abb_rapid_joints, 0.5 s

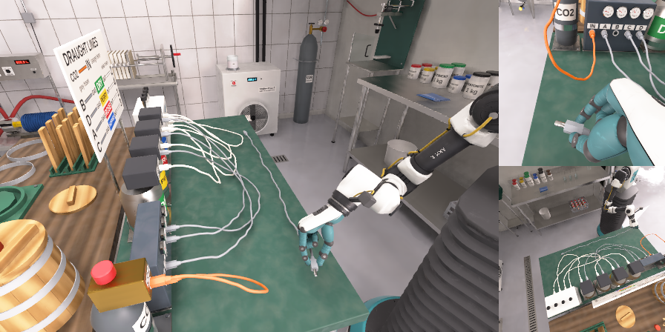R joints -4 26 127 11 -73 68, 456 -301 908, 36 40 -85, 75 -67 0, 4, tips 15 33 124, 16 59 125, 7 45 62, -10 42 56, -22 42 51. Torso joints 344. Base. Camera 805 -84 1444, -49 -67 -56, -80 59 -1
MoveAbsJ [-3.6,25.8,126.6,11.1,-72.8,68.0], vmax, fine, tool0;
g_MoveTo 4.2;
Set_thumb [14.9,32.6,123.9];
Set_index [15.8,58.7,125.0];
Set_middle [6.5,44.9,62.4];
Set_ring [-10.0,41.9,56.3];
Set_little [-21.7,41.7,50.9];
Set_torso [344.0];
Set_base [0.0,0.0,0.0];

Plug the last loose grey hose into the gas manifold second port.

MoveAbsJ [-3.8,26.0,126.7,11.1,-72.7,68.1], vmax, fine, tool0;
g_MoveTo 0.0;
Set_thumb [19.2,65.0,109.0];
Set_index [22.5,26.8,108.1];
Set_middle [6.5,44.9,62.3];
Set_ring [-10.0,42.9,55.3];
Set_little [-21.3,41.7,50.8];
Set_base [71.2,-49.4,-0.2];
